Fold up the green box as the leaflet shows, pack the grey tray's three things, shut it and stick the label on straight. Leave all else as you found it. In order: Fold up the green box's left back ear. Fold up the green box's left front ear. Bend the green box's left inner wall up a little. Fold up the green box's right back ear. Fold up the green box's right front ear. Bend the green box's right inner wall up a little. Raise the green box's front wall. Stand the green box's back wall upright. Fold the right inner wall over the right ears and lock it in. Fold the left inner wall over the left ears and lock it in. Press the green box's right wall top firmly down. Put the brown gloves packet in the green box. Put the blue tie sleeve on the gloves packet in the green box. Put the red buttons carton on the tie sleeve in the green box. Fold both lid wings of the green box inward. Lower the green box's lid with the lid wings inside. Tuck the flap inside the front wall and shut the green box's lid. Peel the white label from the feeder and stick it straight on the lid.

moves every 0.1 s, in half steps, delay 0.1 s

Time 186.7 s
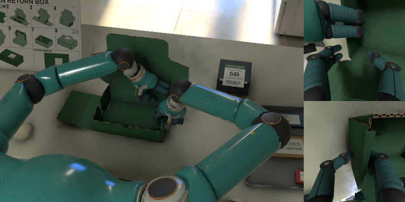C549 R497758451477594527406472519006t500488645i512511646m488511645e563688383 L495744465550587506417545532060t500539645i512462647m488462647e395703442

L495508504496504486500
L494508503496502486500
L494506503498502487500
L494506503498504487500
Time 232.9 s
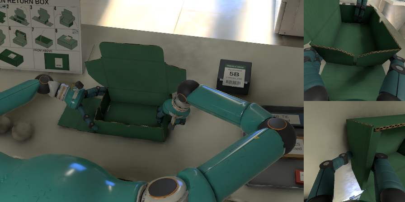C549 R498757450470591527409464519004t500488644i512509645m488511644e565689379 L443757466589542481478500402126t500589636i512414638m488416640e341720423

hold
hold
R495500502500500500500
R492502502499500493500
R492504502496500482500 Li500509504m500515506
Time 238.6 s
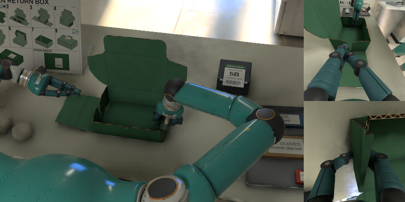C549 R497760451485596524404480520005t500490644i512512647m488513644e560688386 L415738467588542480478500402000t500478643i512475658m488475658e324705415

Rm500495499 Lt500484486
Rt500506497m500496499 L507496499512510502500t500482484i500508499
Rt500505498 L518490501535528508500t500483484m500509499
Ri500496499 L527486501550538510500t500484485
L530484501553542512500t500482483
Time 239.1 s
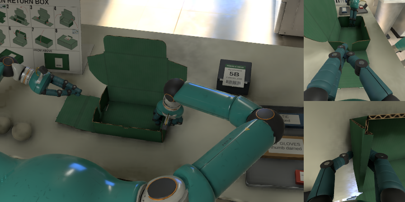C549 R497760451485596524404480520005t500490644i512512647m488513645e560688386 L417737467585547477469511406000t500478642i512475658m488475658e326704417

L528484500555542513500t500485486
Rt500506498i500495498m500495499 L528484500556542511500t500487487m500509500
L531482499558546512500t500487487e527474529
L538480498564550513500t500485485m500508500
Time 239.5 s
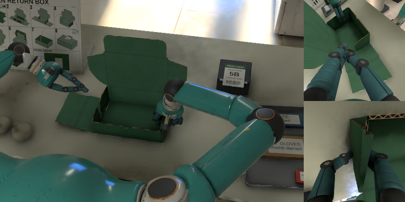C549 R497760451485596524404480520005t500490644i512512647m488513645e560688386 L423734467572564475440542432000t500478641i512475658m488475658e332702424

L543480497567550515500t500486486m500507500
L544484495563548515500t500486487
L545484498555544513500m500509499
L549488498546536512500t500486486i500507500m500508499
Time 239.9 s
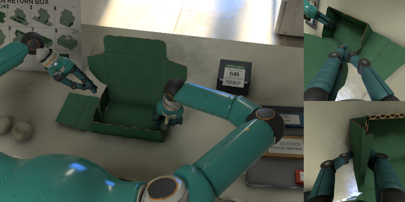C549 R497760451485596524404480520005t500490644i512512647m488513645e560688386 L431731466556582487418555485000t500479641i512476657m488475658e339697430

L550492496535528511500t500486487m500507499
L550496496526520508500t500486486i500506500m500506500
L559500497516514509500i500504500m500505500
L574504498507506508500t500487487i500506499m500504500
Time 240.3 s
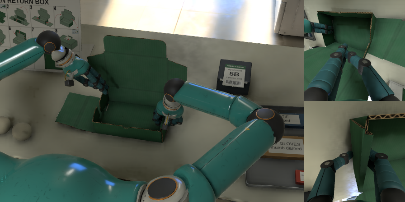C549 R497760451485596524404480520005t500490644i512512647m488513645e560688386 L442729466548588499414547520000t500479640i512475658m488476658e348696435

L593508497500500509500m500506500
L609510497499498511500t500486487m500508499
L619510496498498512500t500487488i500508499e627488523
Rt500505498m500494497 L622512495498498512500t500487488i500509499m500506500e633482513
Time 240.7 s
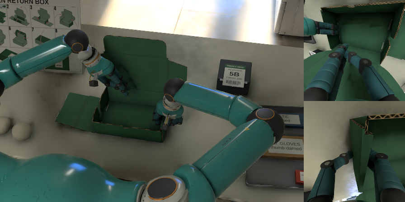C549 R497760451485596524404480520005t500490644i512512647m488513645e560688386 L462730466541591500411540523000t500479640i512476657m488476658e369696443

L612514497499500511500m500504500
L596518497498500508500
L574526496t500487488i500508500m500508499
L547538494m500507499
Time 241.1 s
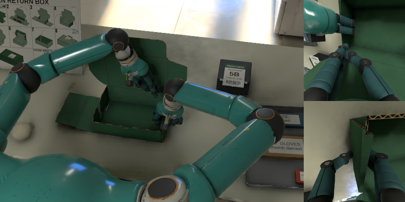C549 R497760451485596524404480520005t500490644i512512647m488512644e560688386 L486733465533594498408533522000t500480640i512477657m488475658e397693443

L525534496500498500500t500488489i500507500
L510518499m500504500
Lm500503500
Lt500488489m500503500
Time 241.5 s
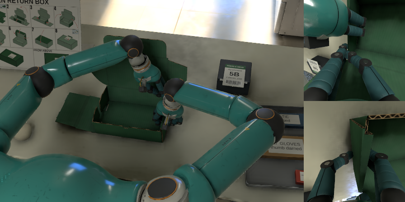C549 R497760451485596524404480520005t500490644i512512647m488512644e560688386 L493740464532595498407532521000t500480640i512476658m488477658e404695441

Lm500505499
Lt500488489i500508499m500507499
Lt500489490m500506500
L500498500t500488490m500506500
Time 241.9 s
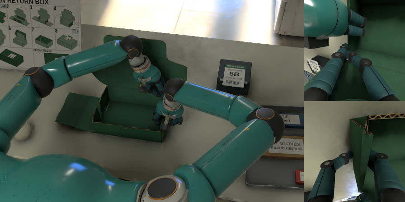C549 R497760451485596524404480520005t500490644i512512647m488512644e560688386 L493740464532595498408532521000t500480640i512476658m488477658e404695442

Rt500504499i500494498 Lt500487489m500507499
Lt500488491m500507499
Lt500487490m500505499
Lm500502500
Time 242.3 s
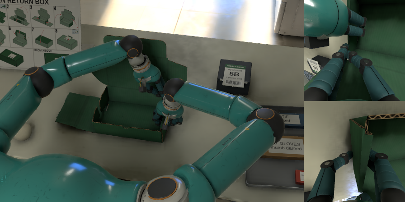C549 R497760451485596524404480520005t500490644i512512647m488512644e560688386 L493739464532595498408532521000t500481641i512477658m488478658e404695442

L500502500t500484487m500501500
L500510500t500488490
L500520500t500487489m500505500
L500520500i500508498m500504500
L500514500t500489491i500508498m500505500
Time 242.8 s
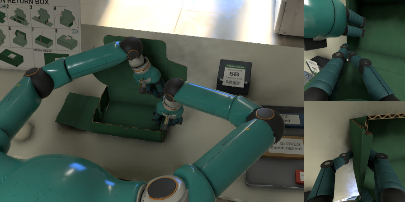C549 R497760451485596524404480520005t500489644i512511647m488512644e560688386 L493741464532595498408532521000t500480641i512477658m488476658e404696441

L497514501t500488491i500508498m500508499
L497518501t500487490i500508498
L495522502t500484487i500509497m500508499
L495524502t500488490i500511497m500508499
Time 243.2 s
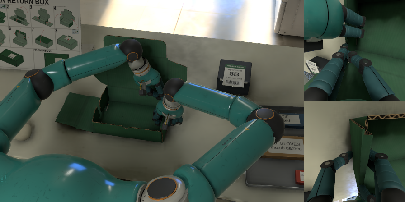C549 R497760451485596524404480520005t500489644i512511647m488512644e560688386 L493743464534594498408533521000t500481641i512476658m488477658e403698441

L495524502t500487489i500513497m500509499
Lt500488490i500516496m500511499
L495522502i500519495m500513499
Lt500490492i500521495m500515498
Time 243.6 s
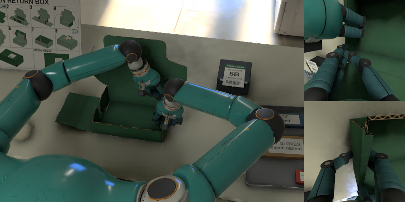C549 R497760451485596524404480520005t500490644i512512647m488512644e560688386 L493743464535594498408534521000t500479640i512476657m488476658e403698441

Lt500490492i500520496m500515497
Lt500489492i500521496m500516496
Lt500488491i500522496m500516495
L489524503499500502500t500488490i500527493m500520494
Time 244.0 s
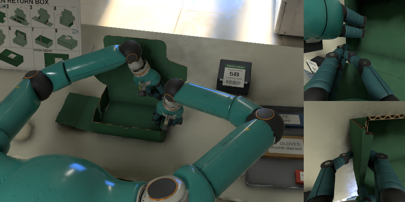C549 R497760451485596524404480520005t500490644i512512647m488513644e560688386 L494743464535594498409535521000t500479640i512477656m488477657e403698441

L486528504499500497500t500490492i500525495m500523494
L485530503497500496500t500488489i500529493
L484532505497500496500t500489490i500528494m500524495
Rt500503499i500493497 Lt500491491i500531493m500525495
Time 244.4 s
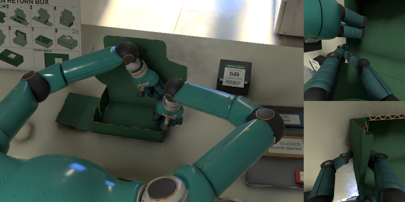C549 R497760451485596524404480520005t500490644i512512647m488513645e560688386 L494744464541591497411540521000t500478640i512477657m488478656e400701441

L486530504t500492492i500532492m500530492
Lm500529493
Lt500490491i500533491m500529493
Lt500486487i500534491m500530492
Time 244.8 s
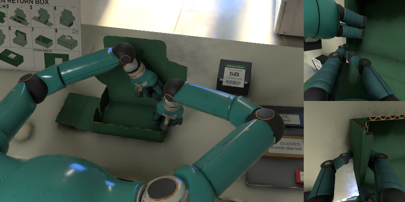C549 R497760451485596524404480520005t500490644i512512647m488513645e560688386 L494744464544590496413544521000t500480640i512478657m488480657e398702442

Lt500490491i500535490
Lt500489490m500532491
Lt500488489i500534491m500533491
L484538505t500485486i500535491m500534490
L484542505t500489490m500534490
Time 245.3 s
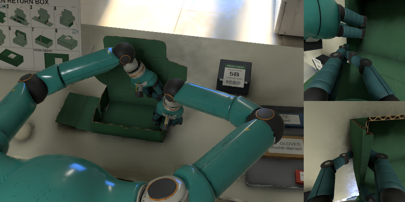C549 R497760451485596524404480520005t500490644i512512647m488513645e560688386 L494744464544590496413544521000t500481640i512480657m488481657e398702441

Lt500488489i500533492m500535489
Li500535491m500536488
Lt500486488i500535490m500538487
Lt500485487i500536490m500539487
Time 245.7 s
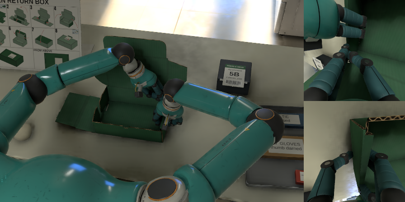C549 R497760451485596524404480520005t500490644i512512647m488513645e559688386 L493744464545589497413545522000t500482641i512480657m488482657e397702441

Lt500483484i500537489m500539486
Lt500487488i500538488m500538486
L486542504i500539488m500539485
R502498501500500504500 L489534503498500515500t500482484i500540487
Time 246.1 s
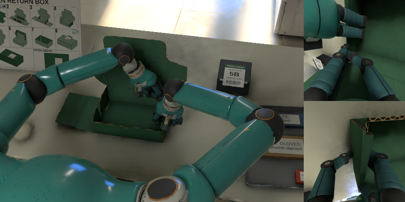C549 R497760451485596524404480520005t500490644i512512647m488513645e559688386 L493744464545589497413545521000t500483641i512480657m488485657e397702442

R503492499501500507500 L489524503501500519500t500484486i500540486m500539484
R503486499502500508500 L492516502501498519500i500541486m500519495
R502484501502500508500 L494510503502498517500i500541485m500508499
R503486502502500505500 L494510503i500540485m500501500
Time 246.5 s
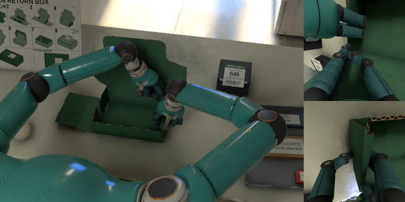C549 R497759450481595525405476520006t500489645i512512647m488513645e561688385 L494743463541591497411540521000t500484641i512484657m488488656e400701442

R503490502 Li500530490m500501500
Rt500505498i500493497 Li500506499m500501500
Lt500484486i500499500
L496512500t500484486i500499500
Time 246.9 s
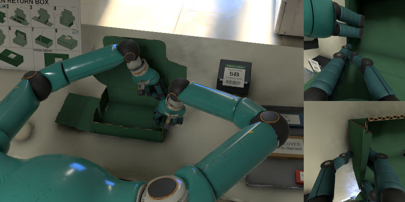C549 R497758450479595525405474519006t500488645i512511647m488513645e562688384 L493743464537593497409537521000t500483640i512484657m488482657e401699441

Ri500495498m500494498 Lt500485486
Li500504500
Rt500509497i500494498m500493498 Lt500488489
Rt500516493i500489495m500489495 Lt500486488i500507499
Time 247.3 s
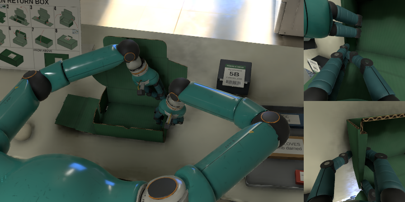C549 R498758450479595525405474519006t500487646i512510646m488511645e562688383 L493743464537593497409536521000t500481639i512480657m488481657e401699441

Rt500520491i500487494m500487494 Li500510499
Rt500520490i500486494m500486493 Lt500485488i500511498
Rm500485493 Li500512497
Lt500486489i500513497
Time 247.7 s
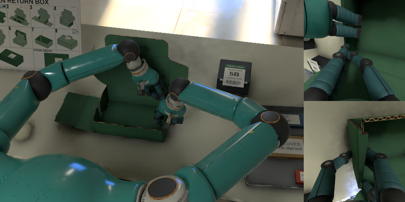C549 R497758450479594525405474519004t500489646i512509646m488511645e562688383 L493743464537593497409536521000t500481640i512480658m488481657e401699441

Li500512496m500505499
L496506500t500486488i500513496m500505498
L485480498502500505500t500487489i500515496e492478507
L469450498502500508500t500487490m500501498
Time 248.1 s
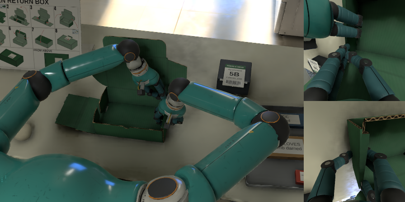C549 R497758450479594525405474519004t500489645i512509646m488511645e562688384 L493743464537593497409536521000t500480639i512481656m488481657e401699442

L447442500503500504500t500490492i500504500
L427458503501500498500t500489491i500501501m500501499
L408476505501502494500t500487488i500501501m500502500
L393486506501502489500t500491492
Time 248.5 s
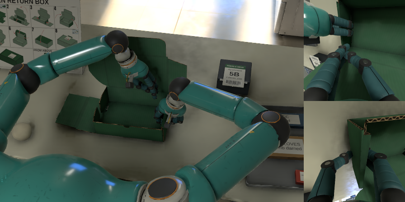C549 R498757451479594525405474519004t500489645i512509646m488511645e562687383 L479732464535593499409535521000t500478639i512479657m488481655e385694444

L389490506501502489500t500490491i500503500
L390490504501502489500t500491493i500502500m500502501e379502478
L394492505501500489500t500490492i500503499e388498471
L405494506500498491500t500489491e401496467
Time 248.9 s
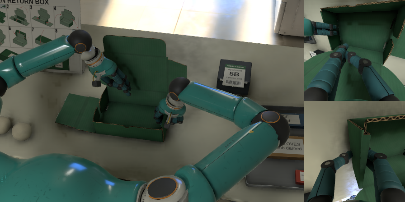C549 R497757451479594525405474519004t500489645i512509646m488511645e562687383 L458729465542591500412541523000t500478639i512477658m488480656e364695441

L425498503493494492500t500489491m500502500
L442502504486490492500t500490492i500503499m500502500
L453510506475482491500t500489492m500502499
L456516505466474490500t500491494i500504498
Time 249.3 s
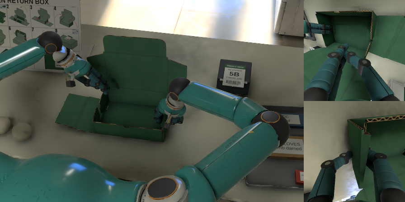C549 R497757450479594525405474519004t500489645i512509646m488511645e562688383 L440729466549587499414548517000t500478639i512478657m488478657e346695435

L456520505456464489500i500503499
L458526506445456487500t500489491i500506499m500504498
L462532506434450486500t500492494i500504500m500505498
L465534505431446484500t500491493m500504498
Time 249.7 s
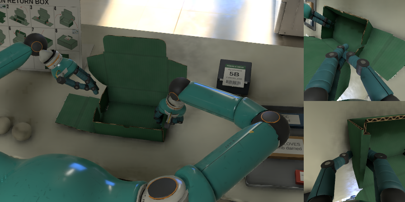C549 R497757450479594525405474519004t500489645i512509646m488511645e562688383 L431733467559580485420555477000t500476639i512478656m488478656e339699429

L470534504434448486500t500492494i500504500m500504499
L476532502441452487500t500492493m500504500e475522475
L478530502442454488500i500506499e476520473
L477530501442456488500i500505499e477522471
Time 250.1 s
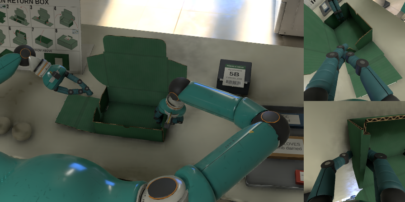C549 R497758451479594525405474519004t500489645i512509646m488511645e562688383 L425740467575562476445538425000t500475639i512476657m488479655e333705424

L477528501445456487500t500492492i500506499m500504500
L479528500450460488500i500505499m500504501
L487516502468476491500t500492492i500506498
L496506500489492499500i500504499m500506500
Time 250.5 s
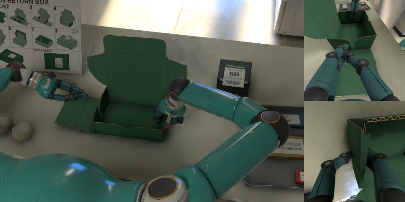C549 R497758451479594525405474519004t500489645i512509646m488511645e562687383 L420745468588544481477504403000t500476639i512477656m488478656e328710417

Li500504499m500503500
L501500498500500500500m500503499
L500500500t500493495i500505500m500507498
Rm500484492 Lt500511507i500491502m500492500
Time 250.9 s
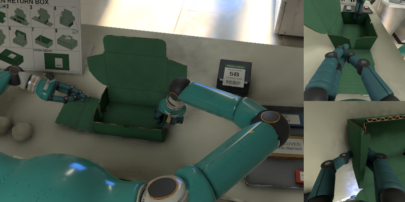C549 R498758451479594525405474519004t500489645i512509646m488511645e562687383 L420746468589542482480500402000t500476639i512478656m488477657e328710416

Lt500545517i500459497m500459496
Lt500579514i500436485m500434485
Lt500601495i500431474m500430474
Lt500591472i500454477m500449472
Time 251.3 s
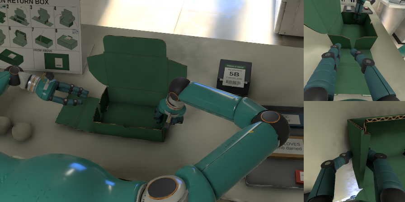C549 R497758451479594525405474519004t500489645i512509646m488511645e562687383 L419746468589542482480500402050t500513655i512446655m488446655e328711416

Lt500557471i500475483
Lt500529480i500487490m500486489
Li500494494
hold
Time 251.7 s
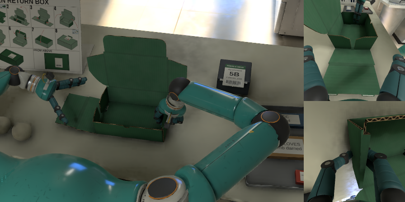C549 R497758451479594525405474519004t500489645i512509646m488511645e562687383 L419746468589542482480500402126t500601629i512400632m488397629e328711416

Lt500500499
Li500497497
Li500497497m500501500
Lt500499499i500495495
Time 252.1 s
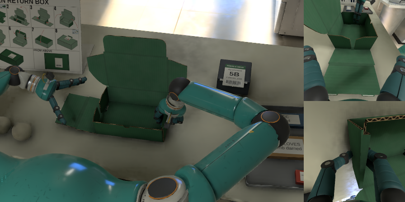C549 R497758451479594525405474519004t500489645i512509646m488511645e562687383 L419746468589542482480500402126t500603626i512400632m488396628e328711416

Li500496496
hold
L503502499
L523512497
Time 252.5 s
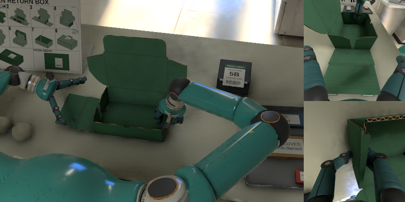C549 R497758451479594525405474519004t500489645i512509646m488511645e562687383 L420746468589542482480500402126t500602626i512400632m488398628e328711416

L548528492
L560536490
L559534492500498500500
L555528492e524518514
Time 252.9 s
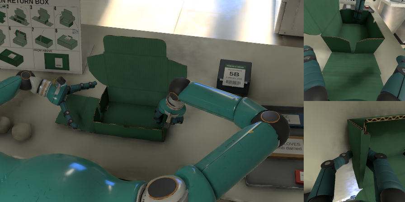C549 R498758451479595525405474519004t500489645i512509646m488511645e562687383 L430752466589542482480500402126t500602625i512400632m488398629e332715418

L548520492
L542514491
L537510491t500497502i500500499m500503502
L525506496t500489510i500510505m500512508
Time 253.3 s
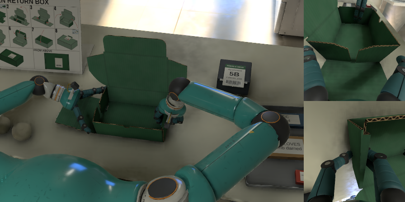C549 R497758451479595525405474519004t500489645i512509646m488511645e562688384 L440757465589542482481499402126t500602626i512400632m488398629e337719421

Lt500488510i500498497m500513508
Lt500488510m500513508
Lt500487509m500510506
Lt500496502i500502501m500501500
